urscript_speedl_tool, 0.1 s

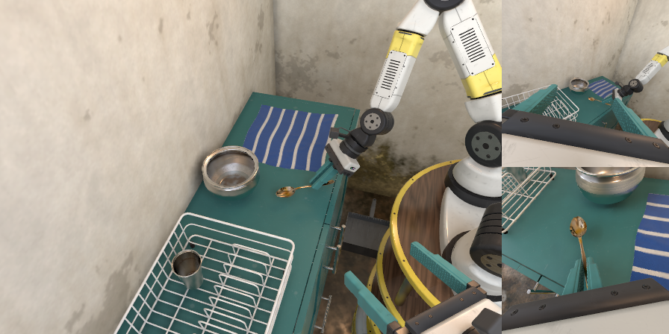R 131 914 749, -62 77 -16, -26 -1 97, 9. L 162 533 270, -42 29 86, 91 8 41, 110. Camera 963, -5 74 67, 100 7 0

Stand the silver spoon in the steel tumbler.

speedl(in_tool([0.208, -0.032, -0.097, 0.03, 0.01, -0.81]), a=5) # right
rq_move(255) # right
speedl(in_tool([0.000, 0.000, 0.000, 0.00, 0.00, 0.00]), a=5) # left
rq_move(0) # left
